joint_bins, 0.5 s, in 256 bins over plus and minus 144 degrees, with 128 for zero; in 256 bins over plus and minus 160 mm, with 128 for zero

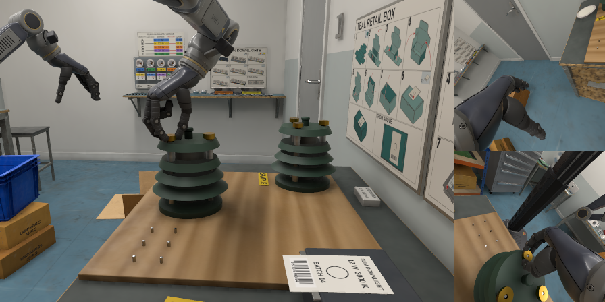R joints 44 72 -96 72 105 -101 -126, 410 -225 184, 0 0 -100, -92 39 0, 15, tips 15 31 123, 24 60 124, 6 63 125, -10 41 63, -21 39 58. L joints 17 9 1 119 11 -92 -15, 436 274 224, 0 0 -100, -100 0 0, 96, tips 15 12 123, 21 -106 124, 4 -106 125, -13 -107 122, -28 -104 102. Torso joints 693. Base. Camera 1 -786 321, 69 68 -25, 70 -72 0

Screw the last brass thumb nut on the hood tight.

134 126 129 131 130 134 141 1 128 124 131 128 130 129 128 129 129 128 128 125 128 128 125 128 128 128 128 128 128 128 255 128 128 128 128 128 128 128 128 128 128 128 128 128 128 128 128 128 128 128
